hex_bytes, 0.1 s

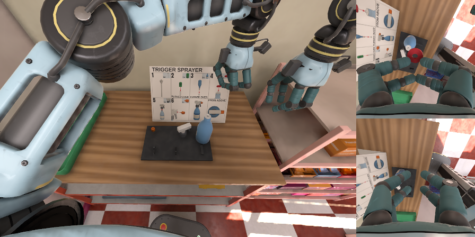R 285 269 282, -5 100 -1, 11 0 -99, 18, tips 19 -17 131, 19 17 131, -19 17 131, -19 -17 131. L 153 269 354, 0 100 0, 28 0 -96, 14, tips 19 14 109, 19 -16 110, -19 -7 108, -19 6 108. Head 12 50. Camera 627, 0 77 64, 100 0 0

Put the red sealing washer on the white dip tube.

7877898F382D701892B3080078680080087580080087380080078D800800800800800800800FFB800800800800800800800800800800800800800800
